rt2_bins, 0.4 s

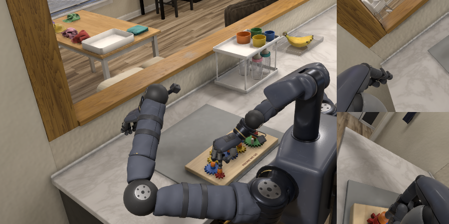R 390 -80 77, 16 22 -96, 54 80 27, 0, tips 21 44 80, 17 49 125, 6 43 75, -10 40 67, -22 39 60. L 539 159 321, 0 0 -100, -99 13 0, 96, tips 15 12 123, 21 -106 124, 4 -106 125, -13 -107 122, -28 -104 102. Base. Camera -274 998 1109, 55 -66 -52, -80 -59 -10

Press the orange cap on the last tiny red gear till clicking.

0 129 128 116 128 128 129 255 128 128 128 128 128 128 128 128 128 128 128 128 128 128 128 128 128 128 128 128 128 0 128 128 128 128 128 128 128 128 128 128 128 128 128 128 128 128 128 128
